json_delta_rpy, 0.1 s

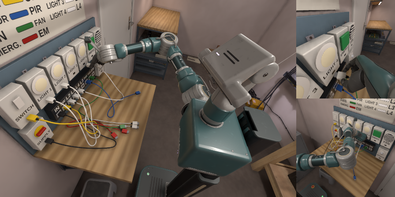R 645 -341 251, 61 9 -79, 13 -99 -1, 7, tips 12 32 123, 19 63 125, 7 45 62, -10 43 56, -22 42 51. Base. Camera 253 312 738, 3 -71 -71, -97 -19 15

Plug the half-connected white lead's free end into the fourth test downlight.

{"arm": {"position": {"x": 1.3, "y": -0.3, "z": -0.3}, "rotation": {"roll": -0.1, "pitch": 0.4, "yaw": -0.1}, "grip": 0.00, "index": {"index_x": -0.1, "index_y": 0.9, "index_z": 0.2}}}
